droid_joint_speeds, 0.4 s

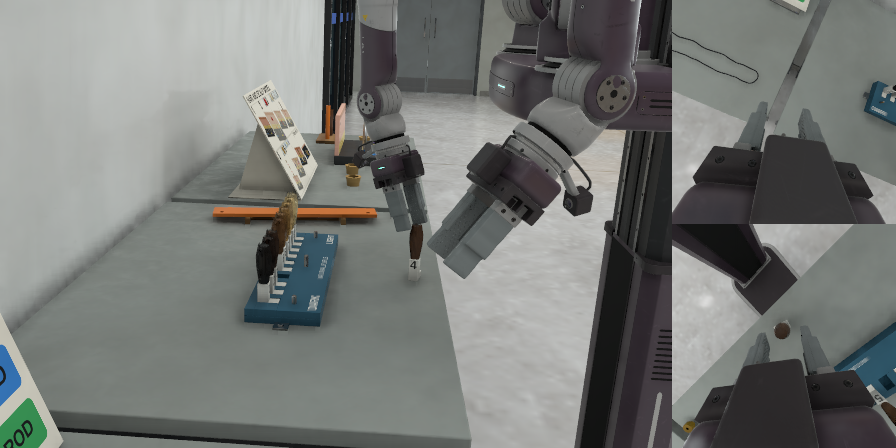R joints -23 53 29 101 -117 -19 -8, 275 -29 112, -31 18 -94, 54 84 -1, 46. L joints 78 33 33 117 -60 -40 -4, 252 483 231, 60 15 -78, 26 -97 1, 46. Torso joints 890. Base. Camera 327 1191 474, 7 -95 -29, -100 -8 3

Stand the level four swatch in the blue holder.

[-0.07, 0.05, 0.21, -0.20, 0.29, 0.02, -0.25, 0.51, 0.00, 0.00, 0.00, 0.00, 0.00, 0.00, 0.00, 0.51, 0.000, 0.000, 0.000, 0.000]
